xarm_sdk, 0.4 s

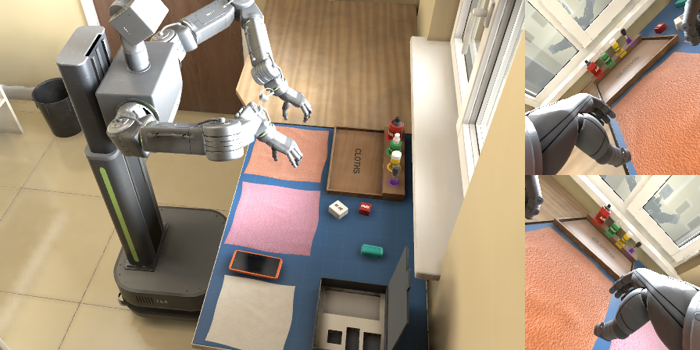R 482 -39 65, 4 -1 -100, 100 -8 4, 52, tips 13 7 105, 18 71 106, 3 72 105, -10 72 102, -23 74 92. L 497 162 66, 4 0 -100, -100 8 -4, 53, tips 12 -6 105, 18 -72 105, 3 -71 106, -10 -72 102, -23 -73 91. Base. Camera 610 -1220 1247, -12 68 -72, 99 13 -5
right.set_servo_cartesian([482.5, -38.6, 64.9, 177.8, 0.3, 85.5])
right.set_gripper_position(544)
right.move_thumb(12.6, 7.4, 104.5)
right.move_index(17.6, 71.4, 105.7)
right.move_middle(3.4, 71.9, 105.3)
right.move_ring(-10.4, 72.3, 102.2)
right.move_little(-23.5, 74.2, 92.0)
left.set_servo_cartesian([496.8, 161.7, 65.5, -177.7, 0.1, -94.4])
left.set_gripper_position(554)
left.move_thumb(12.1, -6.3, 104.6)
left.move_index(17.8, -71.7, 105.1)
left.move_middle(2.9, -71.3, 105.5)
left.move_ring(-10.2, -72.1, 102.4)
left.move_little(-23.3, -73.2, 91.4)
base.move(0.0, 0.0, 0.0)

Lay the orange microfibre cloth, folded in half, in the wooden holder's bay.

right.set_servo_cartesian([484.0, -37.6, 23.6, 177.7, -0.1, 85.5])
right.set_gripper_position(545)
right.move_thumb(12.7, 7.1, 104.5)
right.move_index(17.6, 72.4, 105.6)
right.move_middle(3.4, 72.0, 105.3)
right.move_ring(-10.5, 71.6, 102.3)
right.move_little(-22.7, 74.4, 91.6)
left.set_servo_cartesian([497.8, 160.7, 24.1, -177.7, 0.1, -94.4])
left.set_gripper_position(556)
left.move_thumb(12.2, -6.4, 104.7)
left.move_index(17.7, -71.9, 105.1)
left.move_middle(2.9, -72.3, 105.5)
left.move_ring(-10.2, -72.3, 102.4)
left.move_little(-23.3, -73.4, 91.3)
